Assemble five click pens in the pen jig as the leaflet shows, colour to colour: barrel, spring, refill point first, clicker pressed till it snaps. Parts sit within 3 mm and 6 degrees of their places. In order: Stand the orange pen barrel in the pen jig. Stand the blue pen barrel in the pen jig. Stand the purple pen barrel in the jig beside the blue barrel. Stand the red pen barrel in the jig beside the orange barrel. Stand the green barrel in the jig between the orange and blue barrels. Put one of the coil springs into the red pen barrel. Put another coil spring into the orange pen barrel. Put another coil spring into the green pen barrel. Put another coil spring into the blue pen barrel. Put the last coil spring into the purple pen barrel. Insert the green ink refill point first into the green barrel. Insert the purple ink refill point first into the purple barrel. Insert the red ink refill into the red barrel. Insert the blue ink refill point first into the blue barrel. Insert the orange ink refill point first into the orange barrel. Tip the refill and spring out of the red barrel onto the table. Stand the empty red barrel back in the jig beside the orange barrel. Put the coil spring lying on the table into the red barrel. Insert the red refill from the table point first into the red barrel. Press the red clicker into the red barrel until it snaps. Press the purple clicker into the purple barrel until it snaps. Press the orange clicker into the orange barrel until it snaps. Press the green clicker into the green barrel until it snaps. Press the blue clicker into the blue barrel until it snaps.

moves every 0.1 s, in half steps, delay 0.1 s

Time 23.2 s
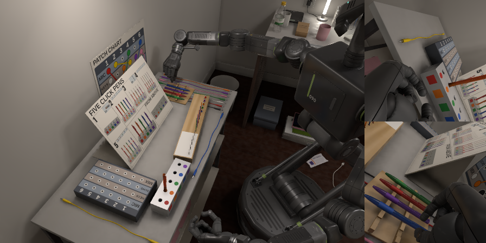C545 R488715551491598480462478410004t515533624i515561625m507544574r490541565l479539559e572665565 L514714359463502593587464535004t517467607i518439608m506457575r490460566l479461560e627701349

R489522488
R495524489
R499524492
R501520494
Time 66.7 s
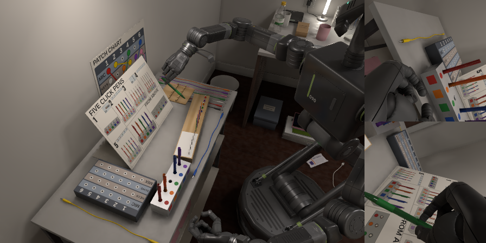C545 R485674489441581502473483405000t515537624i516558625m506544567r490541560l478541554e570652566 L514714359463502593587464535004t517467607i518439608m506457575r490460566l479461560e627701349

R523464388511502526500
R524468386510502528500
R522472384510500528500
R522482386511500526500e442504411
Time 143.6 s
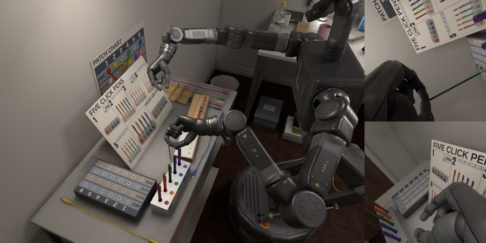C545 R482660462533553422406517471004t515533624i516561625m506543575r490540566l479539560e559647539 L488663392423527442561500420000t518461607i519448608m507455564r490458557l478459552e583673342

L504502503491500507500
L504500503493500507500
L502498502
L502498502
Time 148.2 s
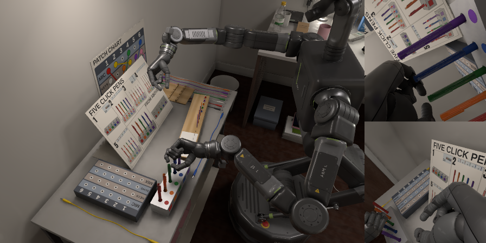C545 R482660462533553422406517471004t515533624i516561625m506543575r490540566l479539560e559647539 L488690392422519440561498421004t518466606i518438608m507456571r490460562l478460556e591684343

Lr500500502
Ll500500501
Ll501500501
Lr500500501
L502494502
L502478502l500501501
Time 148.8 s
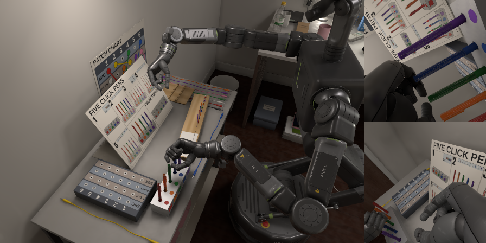C545 R482660462533553422406517471004t515533624i516561625m506543575r490540566l479539560e559647539 L488690392422519440561498421002t518466606i518440608m507457574r490460566l479460558e591684343

L504456503500502500500
L504434501500510498500
L504416499500520498500
L504400499500528498500
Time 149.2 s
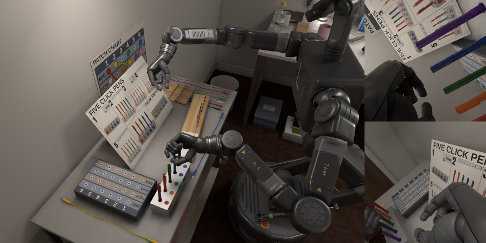C545 R481660462533553422406517471004t515533624i516561625m506543575r490540566l479539560e559647539 L488681392420520444557498418002t518466606i518440608m507457574r490460566l478461559e590680341

L507392505500532498500
L515400522501536496500
L520422543501538496500
L529454569503540496500
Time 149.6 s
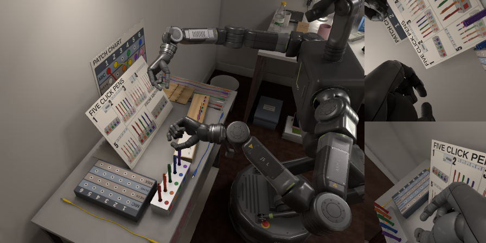C545 R482660462533553422406517471004t515533624i516561625m506543575r490540566l479539560e559647539 L490662395410521463538497407002t518466606i518440608m507457574r490460566l478461559e593665335

L536482590503538496500
L539504600501536496500
L538512602500534498500
L540522604500534498500
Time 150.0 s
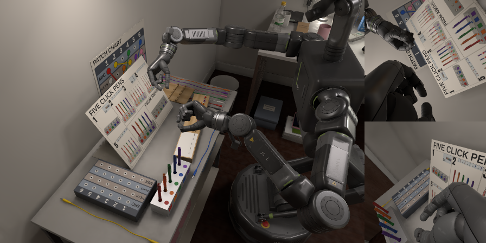C545 R482660462533553422406517471004t515533624i516561625m506543575r490540566l479539560e559647539 L496659413404524487513497401002t518466606i518440608m507457574r490460566l478461559e591663336

L540528602501534496500
L539538598501534496500
L536546594501534496500
L534556589503534496500
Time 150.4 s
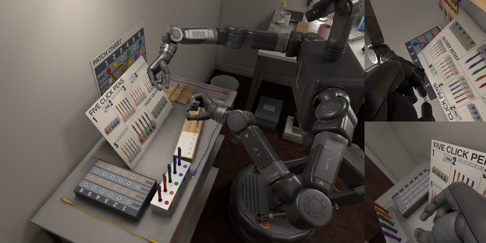C545 R482660462533553422406517471004t515533624i516561625m506543575r490540566l479539560e559647539 L503666433404526509490497401002t518466606i518440608m507457574r490460566l478461559e584668340

L531562585502534498500
L531566583500534498500
L531566583500534498500
L529566583501534496500
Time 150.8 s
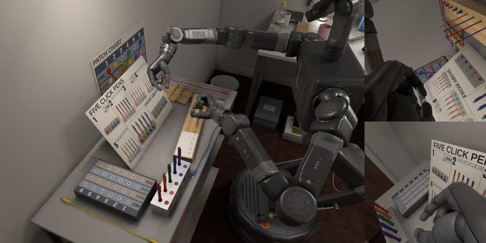C545 R482660462533553422406517471004t515533624i516561625m506543575r490540566l479539560e559647539 L509679451409527531467498406002t518466606i518440608m507457574r490460566l478461559e579674345

L529564581501532496500
L525558568500526498500
L521552555500522498500
L513542534500514498500
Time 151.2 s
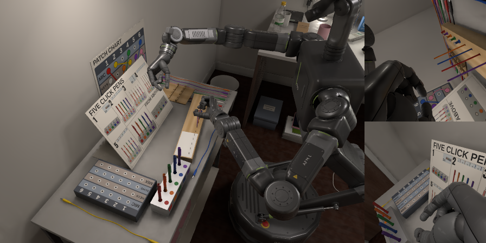C545 R481660462533553422406517471004t515533624i516561625m506543575r490540566l479539560e559647539 L514690465417529547450499413002t518466606i518440608m507457574r490460566l478461559e573677351

L508530517
L505518505
hold
hold
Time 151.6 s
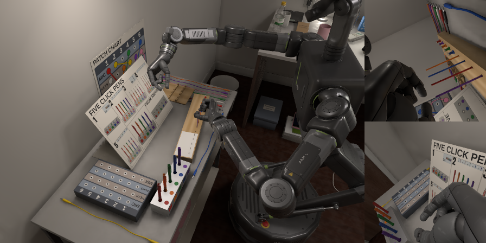C545 R482660462533553422406517471004t515533624i516561625m506543575r490540566l479539560e559647539 L516698470420529552445500416002t518466606i518440608m507457574r490460566l478461559e571678354

hold
L504506501
L504514499500502502500
L504520499
L504516501
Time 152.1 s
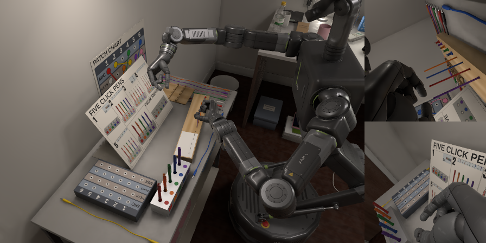C545 R482660462533553422406517471004t515533624i516561625m506543575r490540566l479539560e559647539 L516699469420529553445500417002t518466606i518440608m507457574r490460566l478461559e571678353

hold
hold
hold
L502498502t500498500i500503500
L500500502500500498500t500496500i500505500
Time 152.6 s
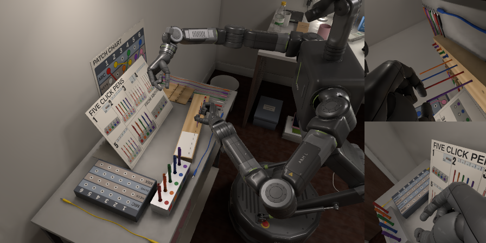C545 R482660462533553422406517471004t515533624i516561625m506543575r490540566l479539560e559647539 L516702469420529553445500417002t518466606i518440608m507457574r490460566l478461559e571678353

Li501505500
L502498502t500497500i501505500
Li501505499
hold
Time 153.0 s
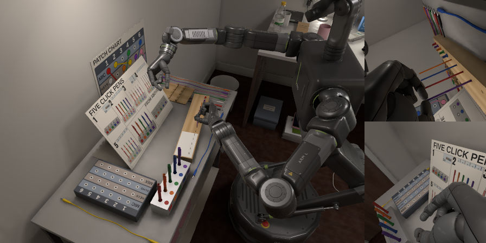C545 R482660462533553422406517471004t515533624i516561625m506543575r490540566l479539560e559647539 L516702469421529553445500417000t518462606i519446608m507457574r490460566l478461559e571678354

Lt500496500
Lt500500499
Lt500498498i500503498m500500499r500500498l501500499
Lt500497497i500504497m500500497r500500497l501500497
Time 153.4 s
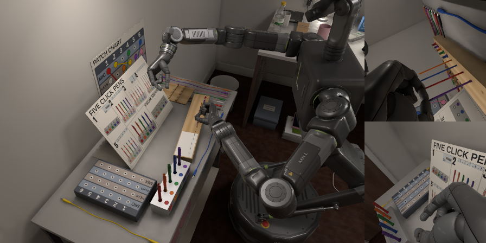C545 R482660462533553422406517471004t515533624i516561625m506543575r490540566l479539560e559647539 L516702469421529553444500417000t518461607i519448608m507457574r490460566l478461559e571678354

Li501504498r500500497
L502494502m500500497r500500497l500500497
L502480502m500500497r500500497
L502462502m500500497r500500497l500500498
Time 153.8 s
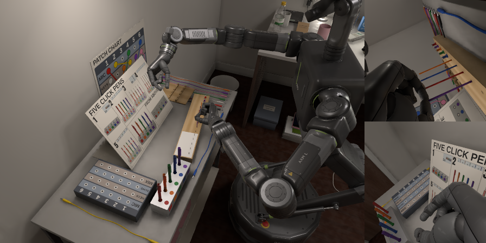C545 R482660462533553422406517471004t515533624i516561625m506543575r490540566l479539560e559647539 L516702469421530553444500417000t518461606i520448608m507457571r490460563l479461556e571678354

L502452498500498500500m500500497r500500497l500499498
L503450494498494500500
L496454481498486500500i500504498m500500497r500499498l500499498
L492462469500478500500t501496499m500499498
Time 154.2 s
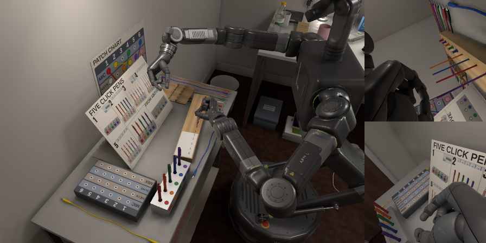C545 R482660462533553422406517471004t515533624i516561625m506543575r490540566l479539560e559647539 L516694469420530552446500416000t517460606i520449608m507457567r490460559l479460554e571676353

L486464454500468502500r499499499l500499499
L484460443500462502500m500499499r499499499
L480458439500458500500r500499499
L478458438500456500500r500499499
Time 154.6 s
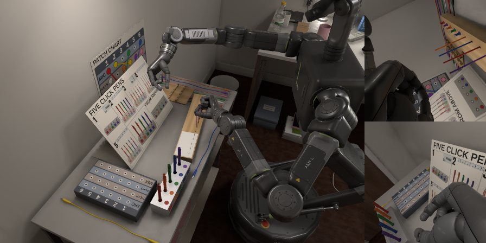C545 R482660462533553422406517471004t515533624i516561625m506543575r490540566l479539560e559647539 L513686459411530535463500407000t517460606i519449608m507456565r490459558l478459552e576681351

L478458438500456500500t501498499i501502498r500499500
L478456438500458500500m500500502r500500501l501501501
L480456439500458502500r500500502l501501502
L480456439500456502500t500498499i500502499m500501503
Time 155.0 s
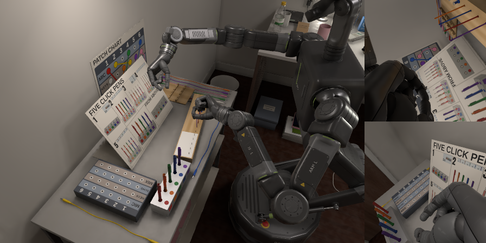C545 R482660462533553422406517471004t515533624i516561625m506543575r490540566l479539560e559647539 L508679446405530508491500400000t518460606i520449608m507455565r490458558l478459552e579684350

L478458440500456500500r500500502
L478456440500458500500l500500501
L476456440500458500500i500502499
L478456440498458500500t500499499
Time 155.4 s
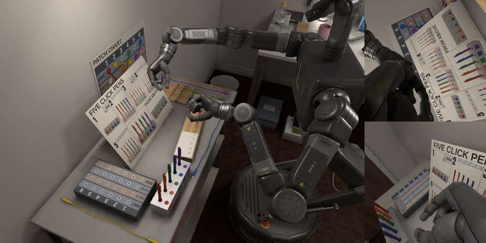C545 R482660462533553422406517471004t515533624i516561625m506543575r490540566l479539560e559647539 L504671434406530484517500401000t517460606i519449608m507456567r490458560l479460554e577685352

L476458440498456500500
L478460440498458502500
L479468447500462502500i501501499
L484480457500470500500
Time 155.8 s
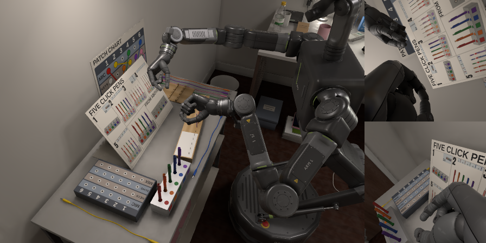C545 R482660462533553422406517471004t515533624i516561625m506543575r490540566l479539560e559647539 L498662418416530454548500412000t517461606i519449608m507456568r490458560l479460555e572683356

L491500475500480500500
L498516488
L500516498i500502499
L502506500
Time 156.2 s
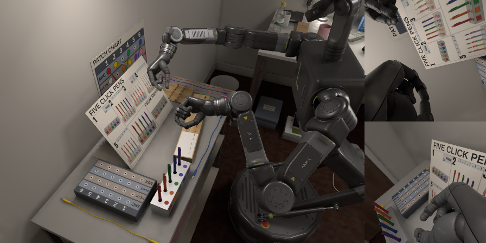C545 R482660462533553422406517471004t515533624i516561625m506543575r490540566l479539560e559647539 L496662412424530442560500420000t517461606i520449608m507456568r490458560l479460555e570683357

hold
hold
hold
L504478503500506500500i500501499m500500501r500501501l500500501
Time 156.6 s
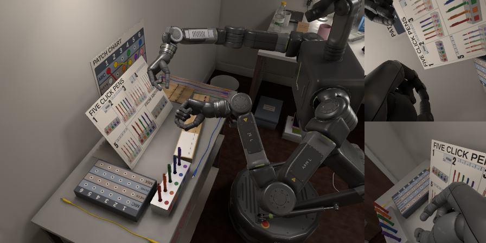C545 R482660462533553422406517471004t515533624i516561625m506543575r490540566l479539560e559647539 L496663411424530442560500420000t517461606i520449607m507456568r490458560l479460555e571683357

L504462503500512500500t500502500i499496500m500500503r500500502l500500502
L502458514500520500500t500505500i499492500m499500506r500500503l500500503
L498470532500528500500t501505501i499492501r500500503l500500502
L494494556500536500500i499494501m500500502l500500502
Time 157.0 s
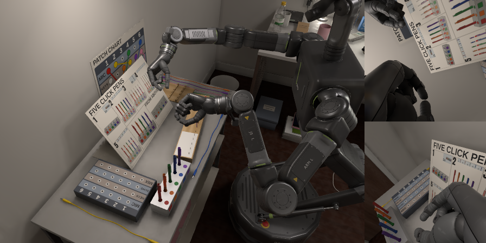C545 R482660462533553422406517471004t515533624i516561625m506543575r490540566l479539560e559647539 L496657413419530450552500415000t517464606i519443607m506457572r490459563l478460557e570681356

L490514575500540502500m500500501r500500502
L488528587500542502500t500501500r500501501
L490532589500542500500r500501501l501501501
L494534588500542500500r500501501
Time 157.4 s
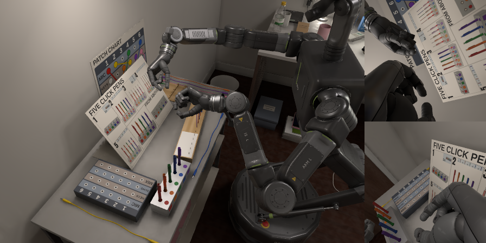C545 R482660462533553422406517471004t515533624i516561625m506543575r490540566l479539560e559647539 L493660429408529473528500404003t518466606i518439608m506457574r490459565l478460559e570681357

L499534585500542500500
L509536578500540500500
L520540571500540500500
L538546564500542500500
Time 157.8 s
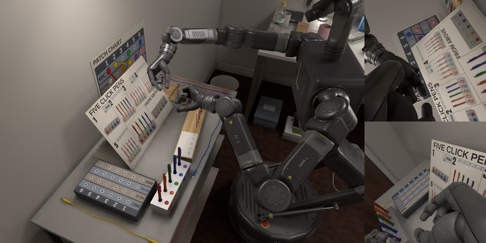C545 R482660462533553422406517471004t515533624i516561625m506543575r490540566l479539560e559647539 L492667444405530496504500400004t518466606i518439608m506457574r490460566l479461559e568684360

L549548555500542502500
L558550550500540500500
L562552551500540500500
L562552551500540500500
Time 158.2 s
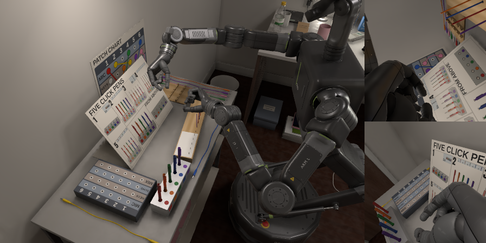C545 R482660462533553422406517471004t515533624i516561625m506543575r490540566l479539560e559647539 L502678457408529525473499404004t518467606i518439608m506457574r490460566l479461559e571684357

L560552549500540500500
L551546541500536500500
L542542534500528500500
L527538522500518500500
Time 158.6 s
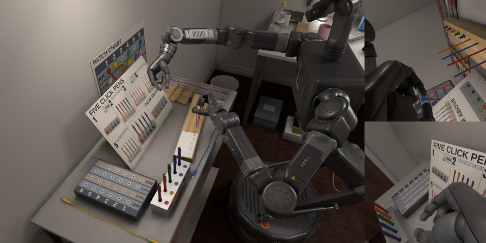C545 R482660462533553422406517471004t515533624i516561625m506543575r490540566l479539560e559647539 L513687466416529546452499412004t518466606i518439608m506457574r490460566l479461559e572682354

L514532512
L507518505
L506506503500502500500
L504498503
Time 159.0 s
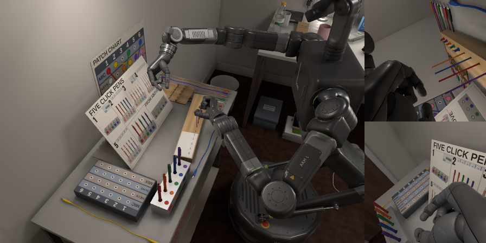C545 R482660462533553422406517471004t515533624i516561625m506543575r490540566l479539560e559647539 L516694469420529552445500416004t518467606i518439608m506457574r490460566l479461559e572682354

hold
hold
L504498503500494500500
L504498503500486500500
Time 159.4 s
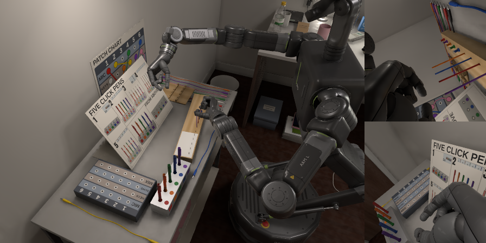C545 R482660462533553422406517471004t515533624i516561625m506543575r490540566l479539560e559647539 L516694469420529553445500417004t518467606i518439608m506457574r490460566l479461559e572682354

L503496505500478500500
L503496505500472500500
L503496505500466500500
L502496502500462500500
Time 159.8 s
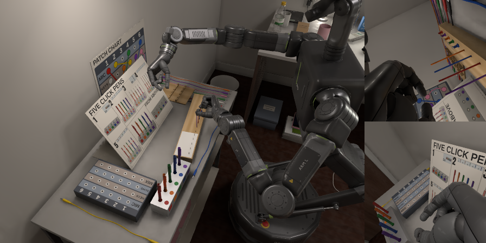C545 R482660462533553422406517471004t515533624i516561625m506543575r490540566l479539560e559647539 L516694469413529540458500409004t518466606i518439608m506457574r490460566l479461559e575691358

L500496502500460500500
L500496502500460500500
L501496504500464500500
L501496504500470502500
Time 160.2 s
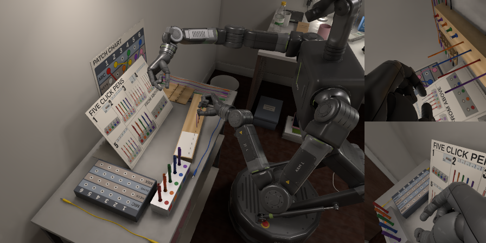C545 R482660462533553422406517471004t515533624i516561625m506543575r490540566l479539560e559647539 L516694469406530519480500402004t518466606i518439608m506457574r490460566l479461559e581706370

L502496502500478502500
L502496500500486500500
hold
hold
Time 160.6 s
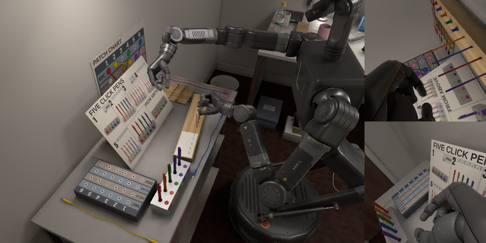C545 R482660462533553422406517471004t515533624i516561625m506543575r490540566l479539560e559647539 L515693468405530503497501400004t518466606i518439608m506457574r490460566l479461559e583713379

hold
L502488502500506502500
L502476500500514502500
L502468498498524502500
L504470499498530500500
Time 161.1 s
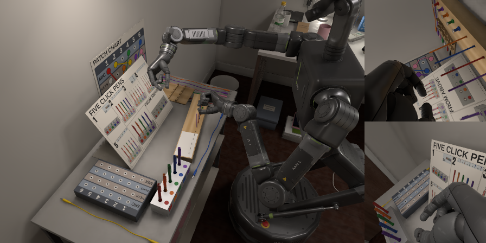C545 R482660462533553422406517471004t515533624i516561625m506543575r490540566l479539560e559647539 L516692469405529505495500400004t518466606i518439608m506457574r490460566l479461559e581712378

L504480499500534500500
L502494498500538500500
L502516498500540500500
L502532498500538500500
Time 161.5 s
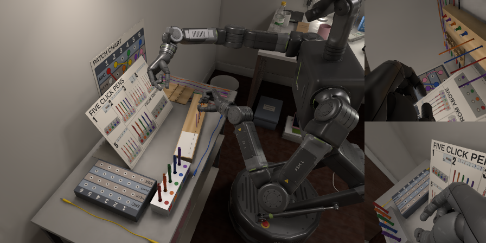C545 R482660462533553422406517471004t515533624i516561625m506543575r490540566l479539560e559647539 L516688469408529527471499404004t518466606i518439608m506457574r490460566l479461559e576700366

L500540498500534500500
L500536498500528500500
L500528498500520500500
L500520498500514500500
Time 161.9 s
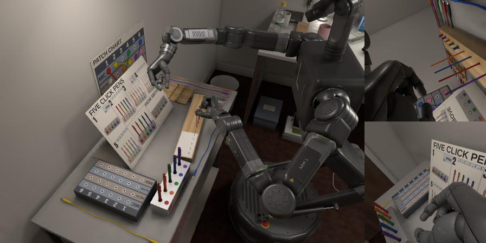C545 R482660462533553422406517471004t515533624i516561625m506543575r490540566l479539560e559647539 L516695469417529548450499413004t518466606i518439608m506457574r490460566l479461559e574687356

hold
hold
hold
L504498503500500500500
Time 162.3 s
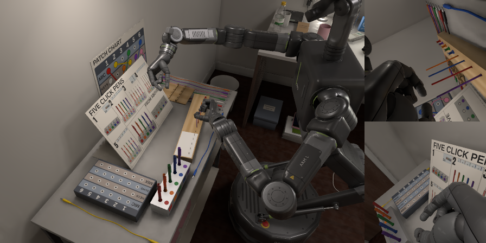C545 R482660462533553422406517471004t515533624i516561625m506543575r490540566l479539560e559647539 L516697469420529553445499417004t518466606i518439608m506457574r490460566l479461559e573682354

hold
L501504504
L497512508
L497518510500500498500
L499520508
L501514504
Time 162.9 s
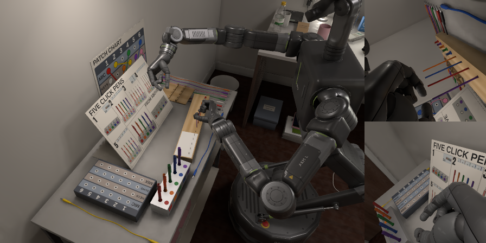C545 R482660462533553422406517471004t515533624i516561625m506543575r490540566l479539560e559647539 L515700470420529553445500417004t518466606i518439608m506457574r490460566l479461559e572683355

hold
L502500500
hold
hold
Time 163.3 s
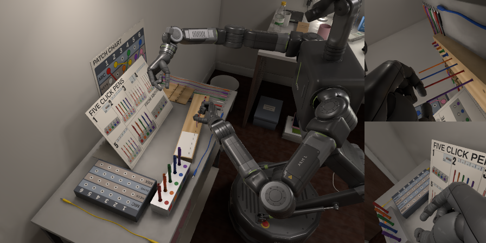C545 R482660462533553422406517471004t515533624i516561625m506543575r490540566l479539560e559647539 L515702470420529553445500417004t518466606i518439608m506457574r490460566l479461559e572684355

Lt500498500i500503500
L502498500t499495500i500505500
Lt500496500
Li501505499
